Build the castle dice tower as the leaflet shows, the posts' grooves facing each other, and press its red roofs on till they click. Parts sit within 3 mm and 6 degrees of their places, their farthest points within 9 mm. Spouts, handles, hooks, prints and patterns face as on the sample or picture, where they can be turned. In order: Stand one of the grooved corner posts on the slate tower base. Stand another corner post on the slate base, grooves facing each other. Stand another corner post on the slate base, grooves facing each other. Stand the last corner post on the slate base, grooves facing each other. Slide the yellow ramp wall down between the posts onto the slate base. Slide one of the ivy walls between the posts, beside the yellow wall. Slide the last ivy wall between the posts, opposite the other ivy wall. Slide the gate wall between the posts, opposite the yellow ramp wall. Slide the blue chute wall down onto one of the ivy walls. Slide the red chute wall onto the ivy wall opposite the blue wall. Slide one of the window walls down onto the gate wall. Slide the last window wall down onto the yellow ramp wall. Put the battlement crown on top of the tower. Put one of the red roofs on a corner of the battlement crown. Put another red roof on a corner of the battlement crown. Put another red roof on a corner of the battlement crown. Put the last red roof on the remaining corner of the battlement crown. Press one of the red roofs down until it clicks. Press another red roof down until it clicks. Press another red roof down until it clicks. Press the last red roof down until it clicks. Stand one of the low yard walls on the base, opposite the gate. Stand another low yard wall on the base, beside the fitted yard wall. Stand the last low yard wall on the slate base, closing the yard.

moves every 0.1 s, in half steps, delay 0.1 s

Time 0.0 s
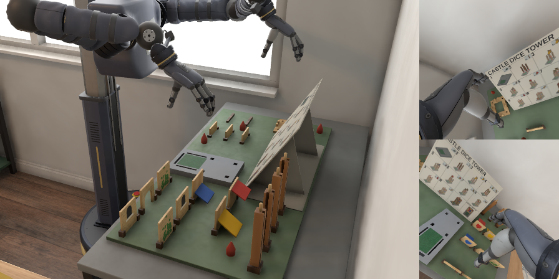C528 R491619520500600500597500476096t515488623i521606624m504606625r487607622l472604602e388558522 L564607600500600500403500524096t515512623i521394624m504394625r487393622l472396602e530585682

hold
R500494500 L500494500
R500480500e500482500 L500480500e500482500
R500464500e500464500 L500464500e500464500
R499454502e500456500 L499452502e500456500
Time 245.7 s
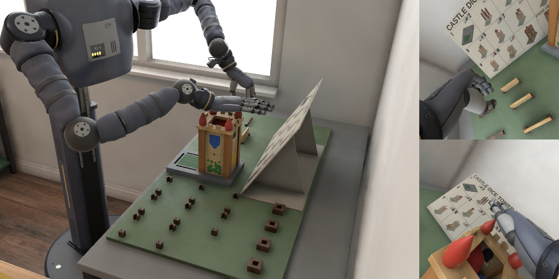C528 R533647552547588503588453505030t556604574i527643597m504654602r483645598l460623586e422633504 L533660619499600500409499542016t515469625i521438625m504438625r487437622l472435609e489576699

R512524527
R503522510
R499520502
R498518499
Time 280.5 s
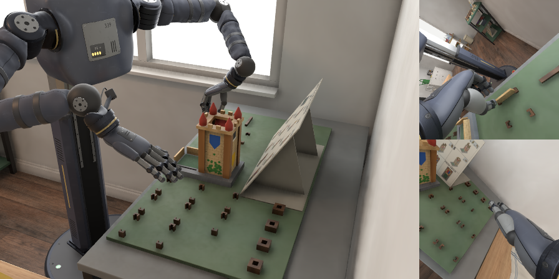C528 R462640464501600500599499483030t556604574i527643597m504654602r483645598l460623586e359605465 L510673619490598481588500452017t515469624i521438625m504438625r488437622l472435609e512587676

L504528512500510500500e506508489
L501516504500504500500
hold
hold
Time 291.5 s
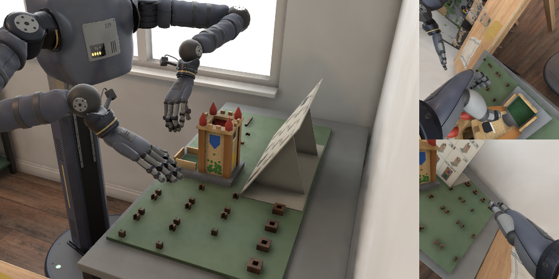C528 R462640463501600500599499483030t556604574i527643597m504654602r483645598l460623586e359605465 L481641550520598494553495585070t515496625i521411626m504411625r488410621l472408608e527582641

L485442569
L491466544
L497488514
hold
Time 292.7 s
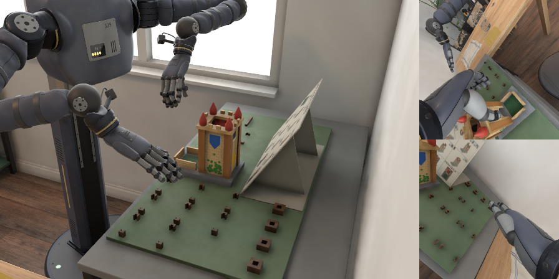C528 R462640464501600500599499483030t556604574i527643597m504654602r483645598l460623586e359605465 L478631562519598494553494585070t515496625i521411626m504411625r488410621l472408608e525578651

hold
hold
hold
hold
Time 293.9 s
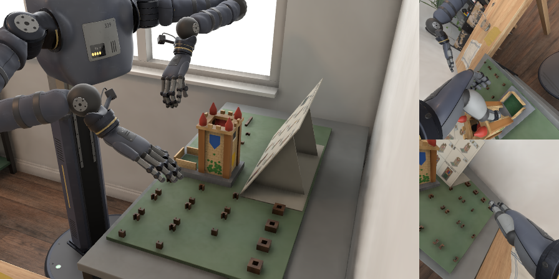C528 R462640464501600500599499483030t556604574i527643597m504654602r483645598l460623586e359605465 L478631562519598494553494585070t515496625i521411626m504411625r488410621l472408608e525578651

done
